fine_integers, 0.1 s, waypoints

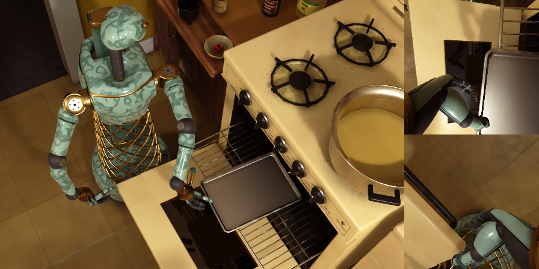R 248 -155 28, -15 96 -24, 4 -24 -97, 69, tips 13 -2 104, 18 81 106, 3 80 105. L 513 189 222, 49 76 -42, 23 35 91, 60, tips 12 -3 104, 18 -76 105, 3 -76 105. Camera 1214 -192 2097, -46 22 -86, 36 93 4
24809,-15517,2751,-18101,-1432,1137,6937,1297,-158,10423,1755,8054,10554,341,8025,10512,51340,18944,22203,6829,23173,14836,5980,1246,-326,10427,1791,-7564,10542,314,-7569,10511

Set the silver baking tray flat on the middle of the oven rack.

24810,-15589,2726,-18099,-1435,1135,6955,1220,-130,10425,1747,7979,10551,345,7990,10511,53244,22743,23077,6918,23197,14767,6037,1251,-289,10425,1784,-7503,10537,321,-7509,10509
